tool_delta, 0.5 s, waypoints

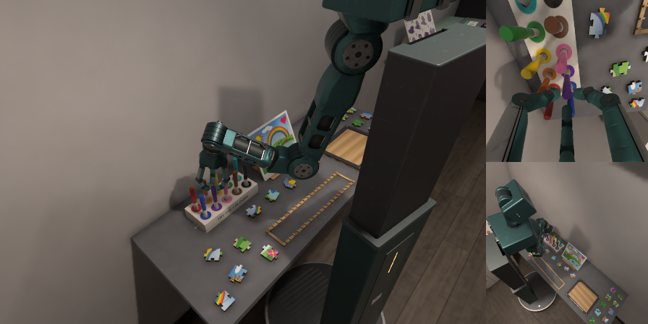R -150 716 747, -14 99 -9, 11 -8 -99, 25, tips 0 -21 152, 18 10 152, -18 10 153. Base. Camera 873, -4 64 77, 100 7 0

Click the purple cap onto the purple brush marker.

R500503488504497499499t500500500i500500500m501499499 B500500500
